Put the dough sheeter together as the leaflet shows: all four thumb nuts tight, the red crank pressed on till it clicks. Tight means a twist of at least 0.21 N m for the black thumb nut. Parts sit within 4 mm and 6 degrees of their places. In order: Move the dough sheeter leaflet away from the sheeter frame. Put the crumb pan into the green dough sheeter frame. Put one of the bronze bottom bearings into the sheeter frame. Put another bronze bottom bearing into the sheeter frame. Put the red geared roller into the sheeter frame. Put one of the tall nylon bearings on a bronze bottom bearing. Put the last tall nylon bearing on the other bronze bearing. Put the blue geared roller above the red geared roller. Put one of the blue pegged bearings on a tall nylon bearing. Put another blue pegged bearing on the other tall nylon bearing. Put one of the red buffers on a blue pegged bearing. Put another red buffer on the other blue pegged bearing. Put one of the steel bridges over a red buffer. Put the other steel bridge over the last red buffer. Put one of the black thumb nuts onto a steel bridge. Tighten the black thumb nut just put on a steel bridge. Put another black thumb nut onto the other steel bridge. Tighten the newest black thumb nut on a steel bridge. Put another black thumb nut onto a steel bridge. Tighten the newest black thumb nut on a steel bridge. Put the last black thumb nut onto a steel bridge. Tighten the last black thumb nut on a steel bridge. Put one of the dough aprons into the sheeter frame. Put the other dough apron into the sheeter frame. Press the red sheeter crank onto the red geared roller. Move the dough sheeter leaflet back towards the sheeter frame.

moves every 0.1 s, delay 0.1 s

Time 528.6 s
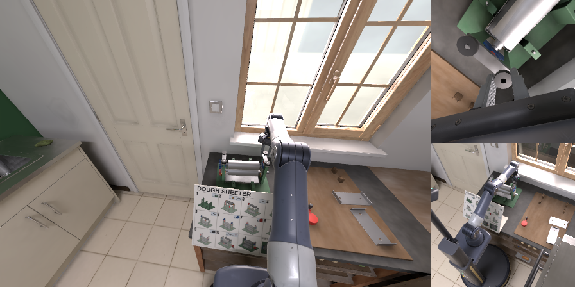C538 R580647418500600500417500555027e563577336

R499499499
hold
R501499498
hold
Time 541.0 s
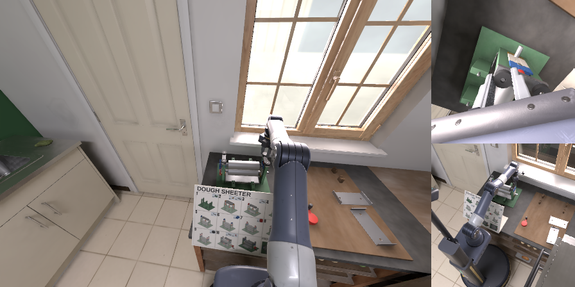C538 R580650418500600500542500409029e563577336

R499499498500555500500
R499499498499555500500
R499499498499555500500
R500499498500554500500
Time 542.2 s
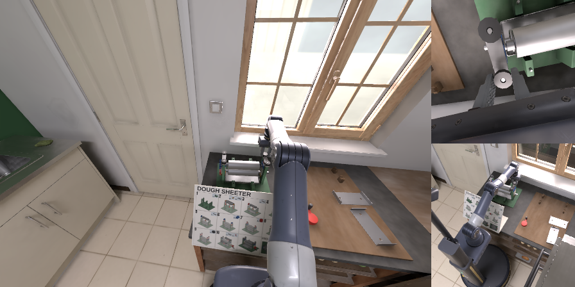C538 R580650418500600500400500500029e563577336

R500499499500500500508
hold
hold
hold
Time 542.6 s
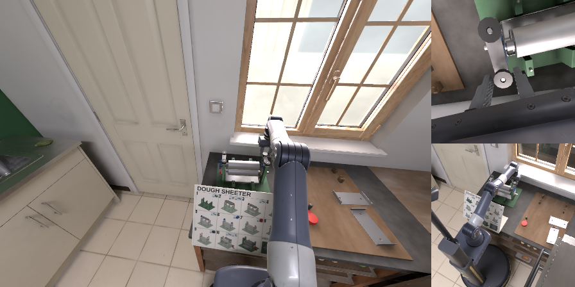C538 R580650418500600500400500500037e563577336

R500500499500485500500
R500499499500461500500
R500499499500446500500
R500499498500441500500
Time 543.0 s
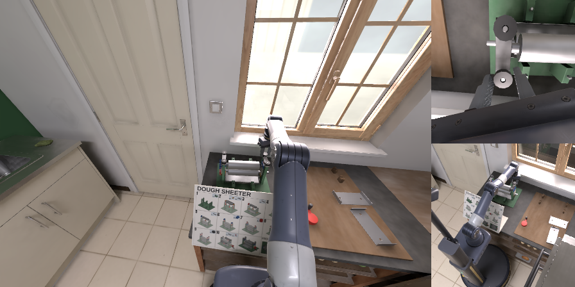C538 R580650418500600500412500453037e562578336

R500499498500441500500
R500499499500442501500
R500499499500441501500
R501500499501442501500
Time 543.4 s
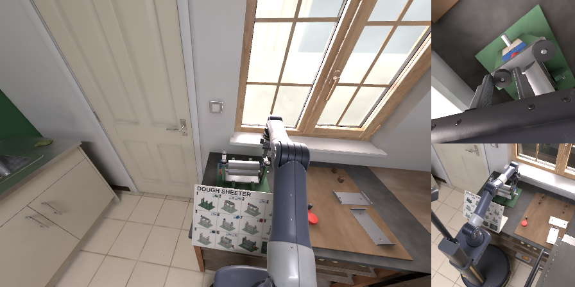C538 R580650418500600500481500402037e562577336

R500499499501442500500
R500499499500442500500
R500499499500441500500
R501499499500441500500
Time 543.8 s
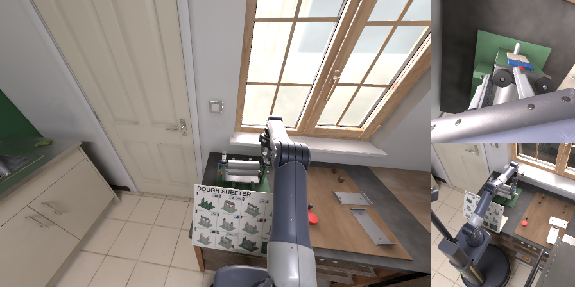C538 R580650418500600500564500423037e562577336

R500499499500442500500
R500499499500441500500
R500499499500442501500
R500499499500441501500
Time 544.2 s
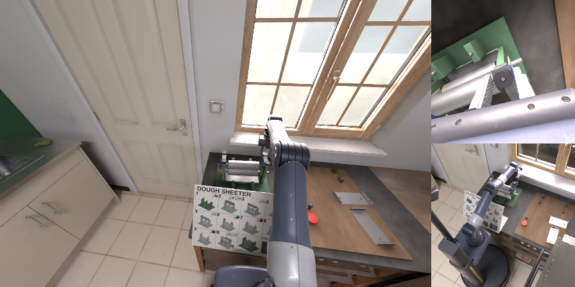C538 R580650418500600500600500501037e563577336

R500500499500442500500
R500499499500442500500
R500499499500442500500
R501499499500441500500
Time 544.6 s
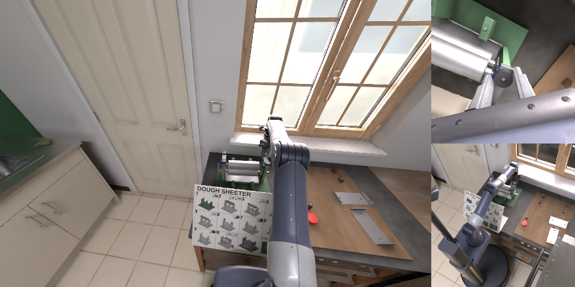C538 R580650418500600500563500578037e562578336

R500499499500441500500
R500500498500442500500
R500500498500442501500
R500499499500441501500
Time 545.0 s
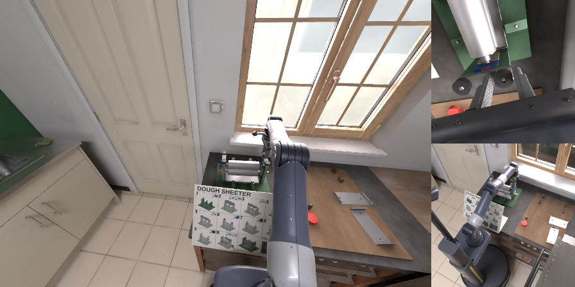C538 R580650418500600500480500598037e562577336

R500499499501441500500
R500499499501441500500
R500499499500457500500
R501499500500481500500
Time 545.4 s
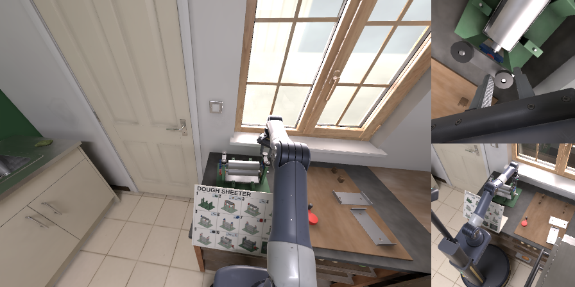C538 R580650418501600500416501554037e562577336

hold
hold
R500499498500500500485
hold
R500499499
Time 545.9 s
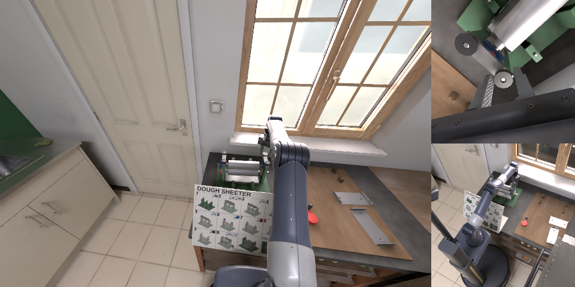C538 R580650418501600500414501550032e562577336

hold
hold
R500499499500514500500
R500499499500536500504
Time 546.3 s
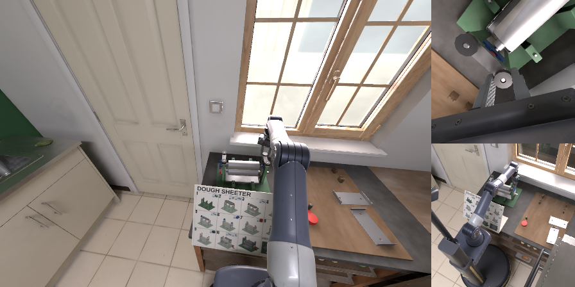C538 R580650418501600500415501552029e562577336

R500499499500550500500
R501499499500554500500
R501499499500555500500
R501499499500555499500
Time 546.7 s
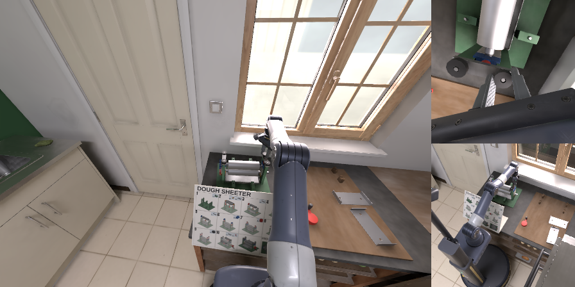C538 R580650418500600500472500596029e563577336

R501499498500555499500
R501499498500555500500
R501499498500554500500
R501499498500554500500
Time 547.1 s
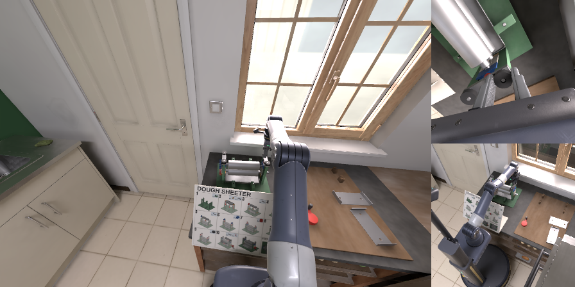C538 R580650418500600500552500586029e563577336

R501499498500555500500
R501500498499555500500
R500500497499554500500
R500500497500554499500
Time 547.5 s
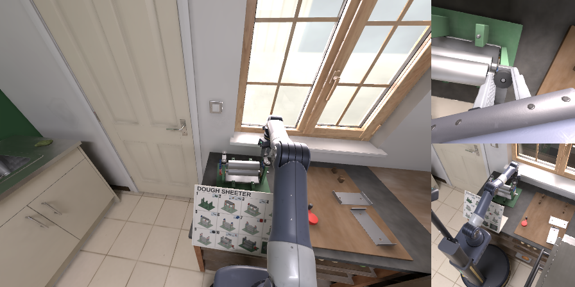C538 R580650418500600500598500520029e563577336

R500500497499554500500
R500500497499555500500
R500500497499555500500
R500500497500554500500
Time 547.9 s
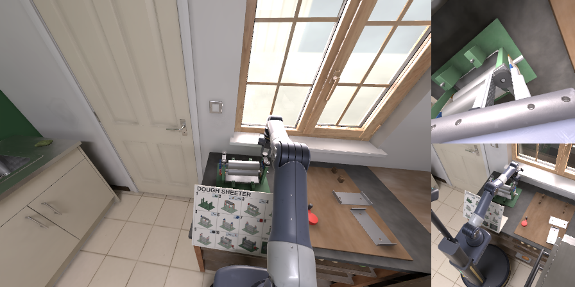C538 R580650418500600501582500442029e562577336

R500500498500554500500
R500500498499554500500
R499500498499555500500
R499500498499555500500
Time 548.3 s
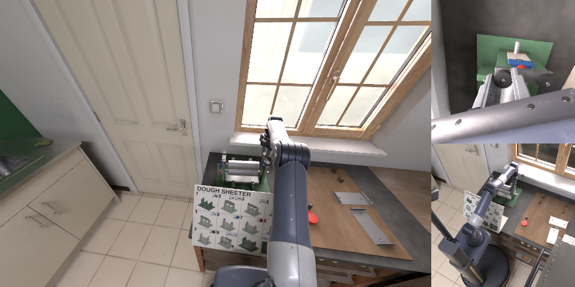C538 R580650418500600501514500401029e563577336

R499500498500555500500
R499500498500555500500
R499500498500554500500
R500500499500555500500
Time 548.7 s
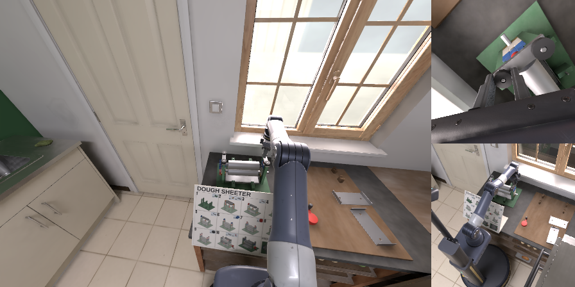C538 R580650418500600501436501423029e562577336

R500500499500555500500
R500500499500554500500
R500500499500540500500
R500500499500518500500
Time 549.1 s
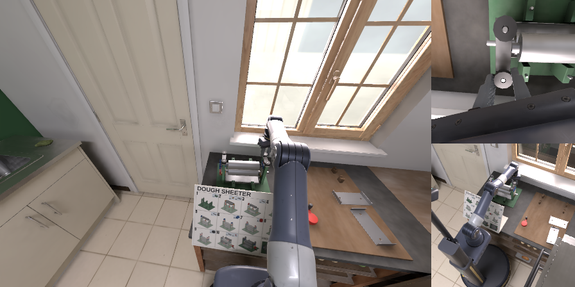C538 R580650418500600501400500491029e563577336

hold
hold
R500500499500500500510
R500500499500500500508
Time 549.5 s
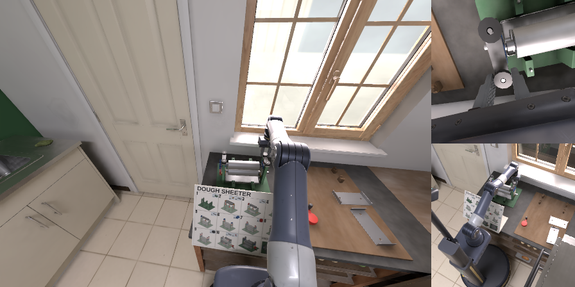C538 R580650418500600501400500500029e562577336

hold
hold
R500498499500495500500
R500498499500473500500
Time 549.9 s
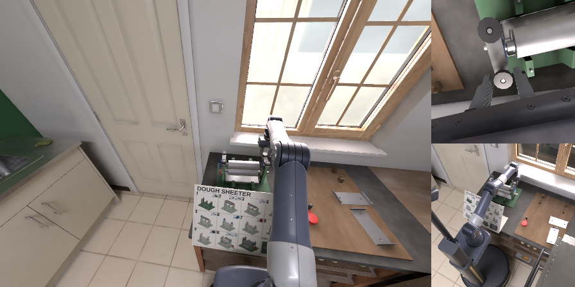C538 R580650418500600500400500499037e562577336

R500499499500452500500
R500499499500443500500
R500499499500442500500
R500499499500441501500
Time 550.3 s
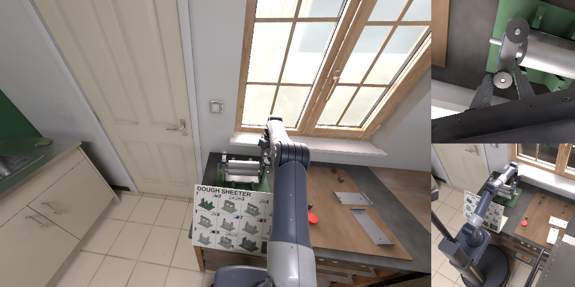C538 R580650418501600500424501435037e562577336

R500499499500441501500
R501500499500442500500
R501500498500442500500
R500499498500442500500
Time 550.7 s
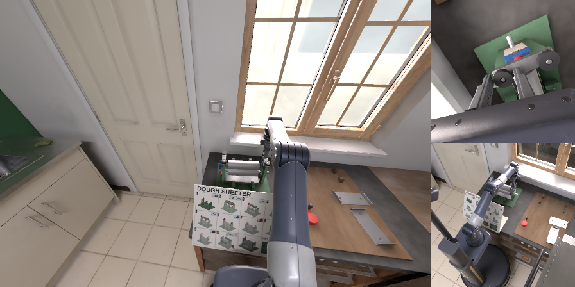C538 R580650418501600500503500400037e562577336

R500499499500441500500
R500499499500441501500
R500499499500442501500
R500499499500442500500
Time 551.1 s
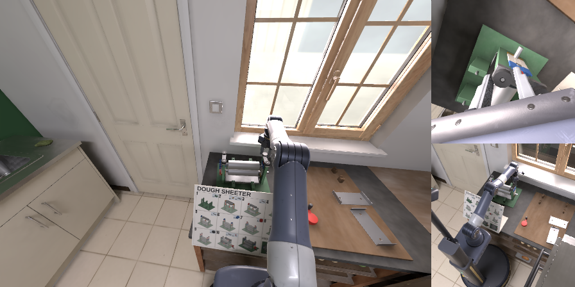C538 R580650418500600500579500439037e563577336

R500499499500441500500
R500499499500441500500
R500500499500442500500
R500499499500442501500
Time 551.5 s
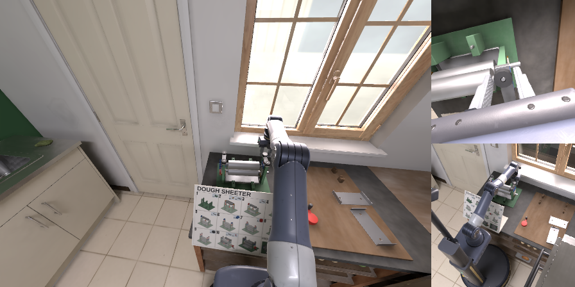C538 R580650418501600500597499523037e562577336

R500499499500441501500
R501499499500442500500
R500500499501441500500
R500500499500441500500
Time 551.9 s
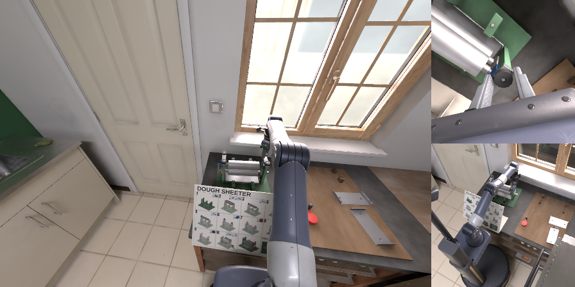C538 R580650418501600500544500590037e562577336

R500499498500442500500
R500499499500441500500
R500499499500441501500
R500499499500442501500
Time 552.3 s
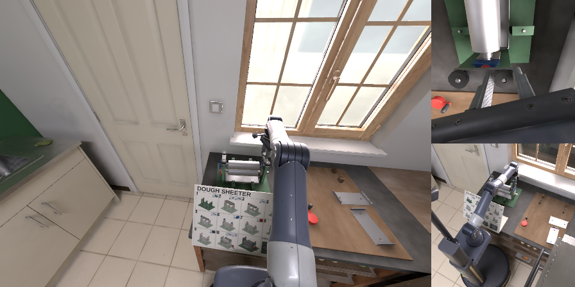C538 R580650418501600500458500591037e562578336

R501499499501448500500
R501499499501468500500
R500499499500489500500
hold
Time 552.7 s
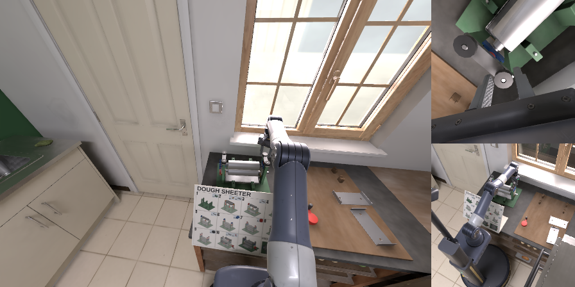C538 R580650418500600500414500550037e562577336

hold
R500499499500501500485
hold
hold
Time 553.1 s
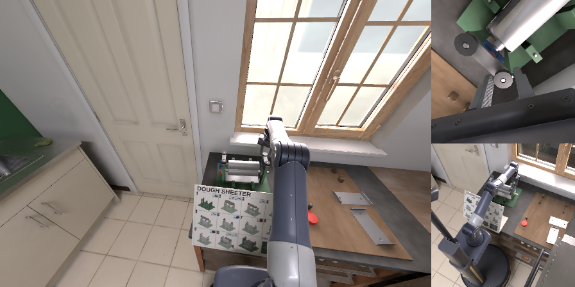C538 R580650418501600500414500550030e562578336

hold
R500500499500505500500
R500500499500525500500
R500500498500545500500
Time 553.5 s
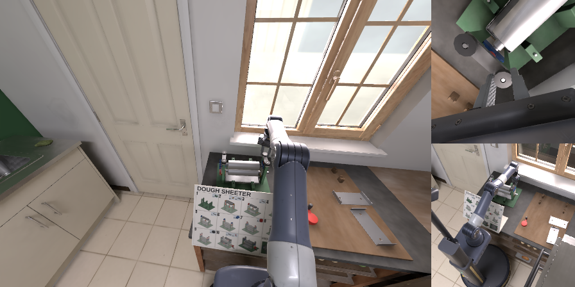C538 R580650418500600500418500557027e562578336

R500500498500553500500
R500500498500554500500
R500500498500555500500
R500500498500555499500
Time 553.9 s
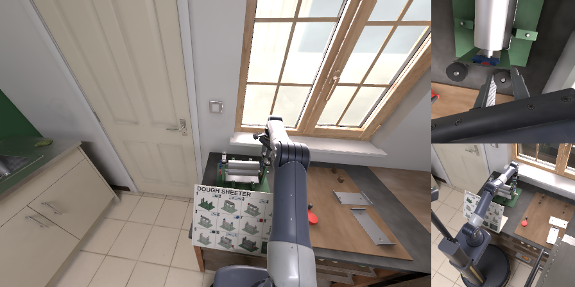C538 R580650418500600500482500598027e562577336

R500500498500554499500
R500500498500554500500
R500500498500555500500
R500500498499555500500
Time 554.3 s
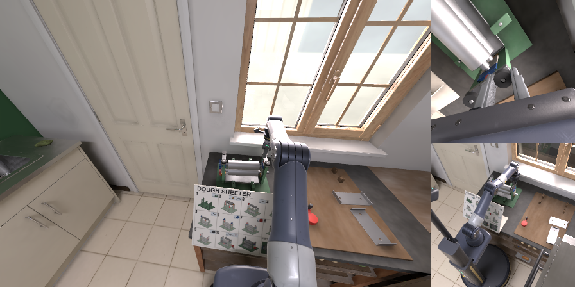C538 R580650418500600501560499580027e562577336

R500500498499554500500
R500500498500554500500
R500500498500555500500
R500500498500555500500
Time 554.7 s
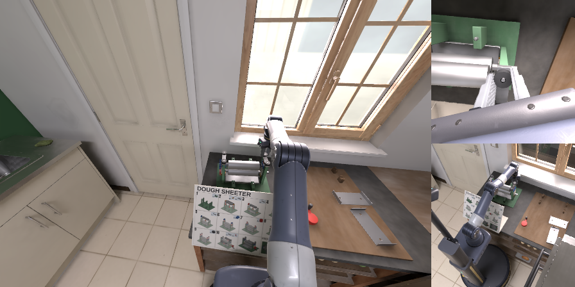C538 R580650418501600501599499510027e562577336

R500500498500554500500
R500500498500555500500
R500500498500555500500
R500500498500554500500
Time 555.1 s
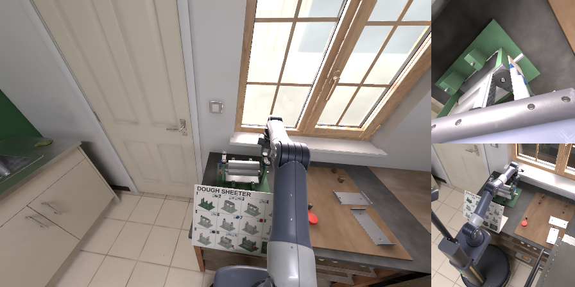C538 R580650418501600501575500434027e562577336

R500500498500555500500
R500500498500555500500
R500500498500555500500
R500500498500555500500
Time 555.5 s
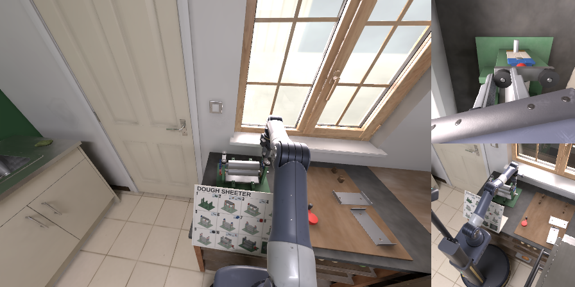C538 R580650418501600501503501400027e562577336

R500500498499555500500
R500500498500555500500
R500500498500554500500
R500500498500554500500
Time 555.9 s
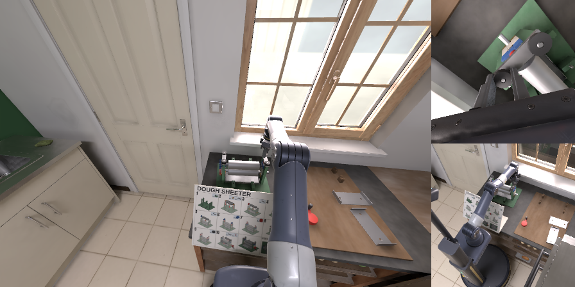C538 R580650418501600500428501430027e562577336

R500500498500555500500
R500500498500549500500
R500500499500529500500
hold
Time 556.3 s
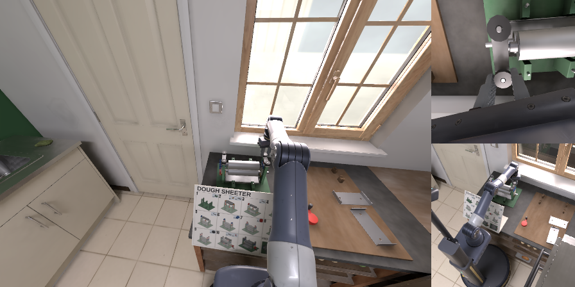C538 R580650418501600500400501497027e562577336

hold
R500500498500500500510
hold
hold
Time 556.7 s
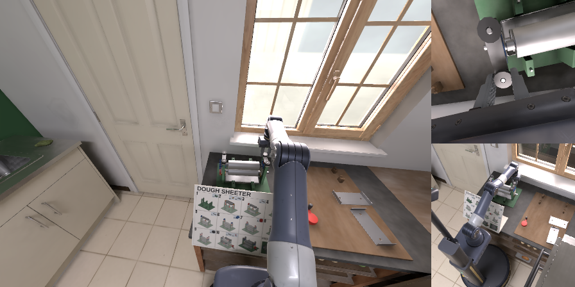C538 R580651418500600500400500501032e562577336

hold
hold
R500499500500486500500
R500499500500463500500
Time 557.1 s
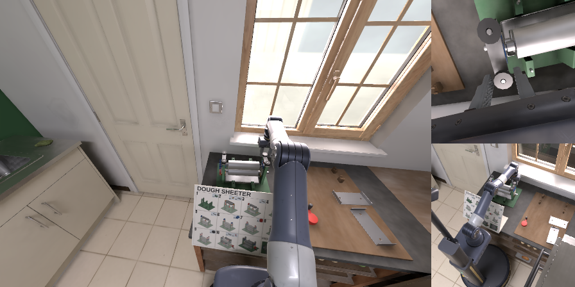C538 R580651418501600500400501493037e562577336

R500499499500449500500
R500499499500445500500
R500499499500445501500
R500499499500444501500
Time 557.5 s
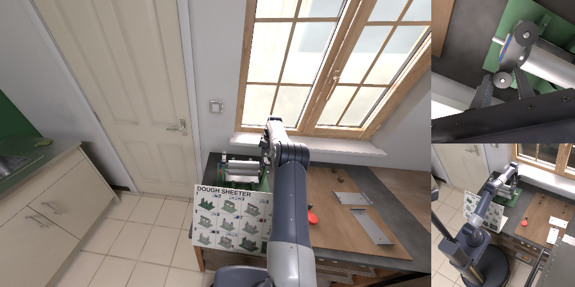C538 R580651418500600500436500423037e562578336

R501499499500445500500
R501499499500445500500
R500500499500444500500
R500500498500445501500
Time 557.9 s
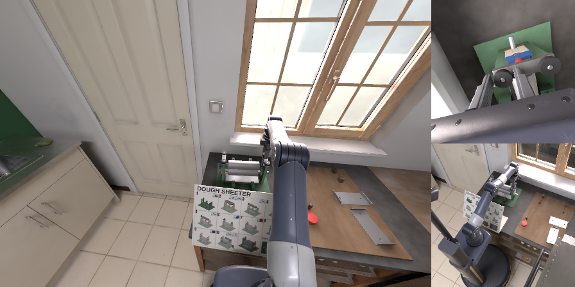C538 R580651418501600500514500401037e562578336

R500499498500444501500
R500499499500445500500
R500499499500445500500
R500499499500445500500
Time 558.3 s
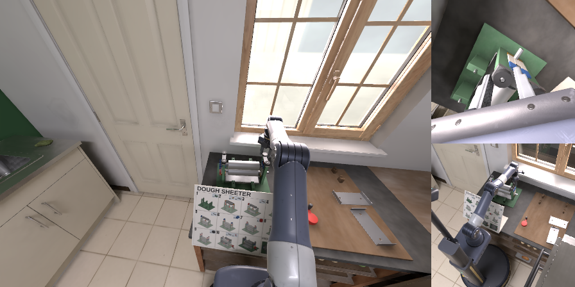C538 R580651418501600500583499444037e562578336

R501499499500444501500
R500499499500445501500
R500499499500445500500
R500499499501444500500
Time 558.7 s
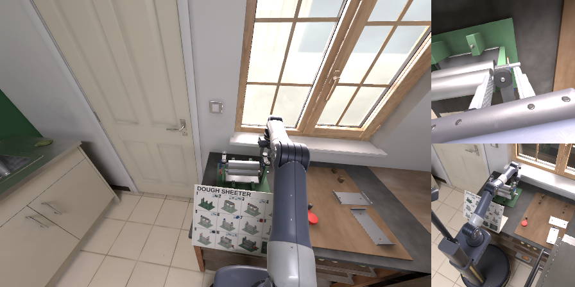C538 R580650418500600500597500524037e562578336

R500500499501444500500
R500499499500445500500
R500499499500460500500
R500499499500481500500
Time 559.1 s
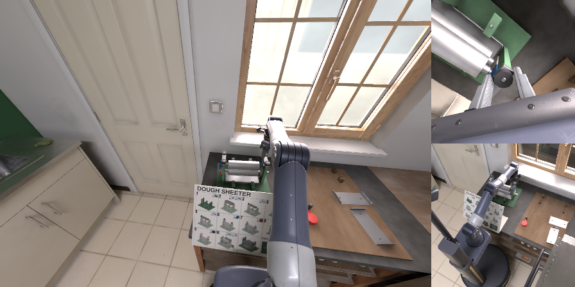C538 R580651418500600500554500584037e562577336

hold
hold
R500500499500501500483
hold
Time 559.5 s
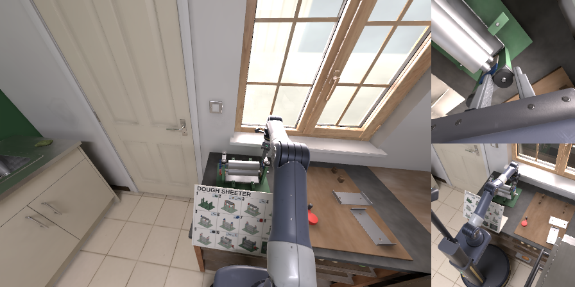C538 R580651418501600500551500586033e562577336

hold
R500499498
hold
R500499498500514500500
R500499498500536500500
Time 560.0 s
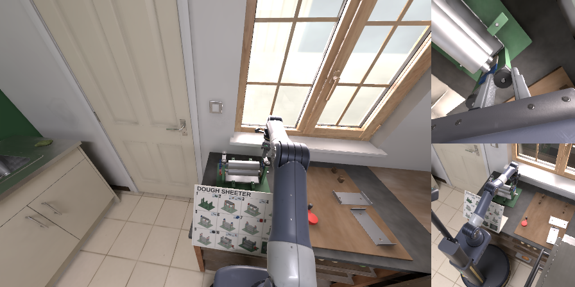C538 R580651418501600500553500585029e562577336

R500499498500550500500
R500499498500554500500
R500499498500555500500
R500499498500556500500
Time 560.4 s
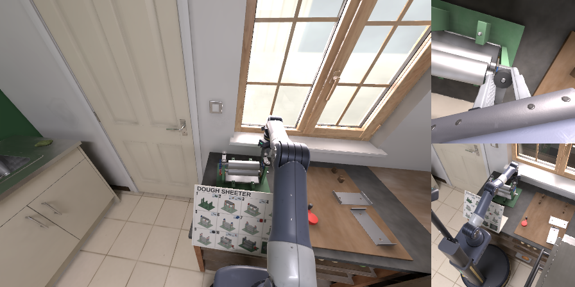C538 R580651418500600500596500528029e562577336

R500499498500555500500
R500499498500555500500
R500499498500555500500
R500499498499555499500
